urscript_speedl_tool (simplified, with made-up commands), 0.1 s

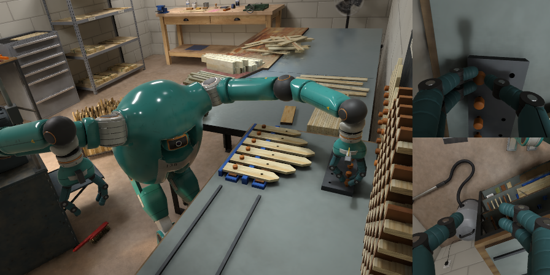R -378 546 624, 0 100 0, 77 0 64, 48, tips 0 -33 145, 12 32 147, -12 32 146. L 388 627 751, 6 100 -3, -88 7 47, 8, tips 0 13 145, 12 -12 146, -12 -13 146. Base. Camera 691, -5 50 86, 100 9 0

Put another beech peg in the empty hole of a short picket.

right: speedl(in_tool([0.000, 0.000, 0.000, 0.00, 0.00, 0.00]), a=5)
right: rq_move(158)
right: set_thumb([0.000, 0.000, 0.000])
right: set_index([0.000, 0.000, 0.000])
right: set_middle([0.000, 0.000, 0.000])
left: speedl(in_tool([0.019, 0.069, -0.109, 0.00, 0.00, 0.00]), a=5)
left: rq_move(255)
left: set_thumb([0.000, 0.000, 0.000])
left: set_index([0.000, 0.000, 0.000])
left: set_middle([0.000, 0.000, 0.000])
set_base([0.000, 0.000, 0.00])
